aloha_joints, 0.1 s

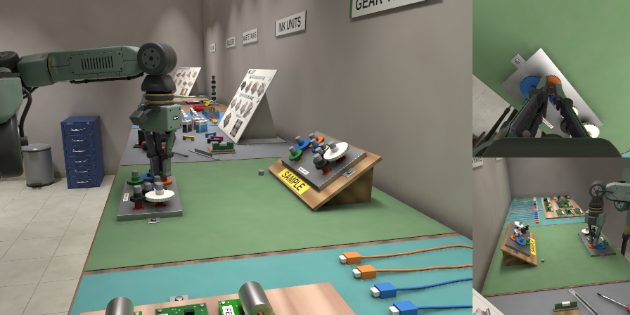R joints -107 104 74 127 70 94 107, 499 233 871, 0 0 -100, 76 -65 0, 11. Torso joints 568. Base. Camera 484 -638 1102, 21 95 -23, 98 -21 0
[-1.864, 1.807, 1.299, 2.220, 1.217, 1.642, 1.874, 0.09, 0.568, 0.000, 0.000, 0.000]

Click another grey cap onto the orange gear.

[-1.861, 1.794, 1.328, 2.228, 1.240, 1.627, 1.871, 0.00, 0.568, 0.000, 0.000, 0.000]
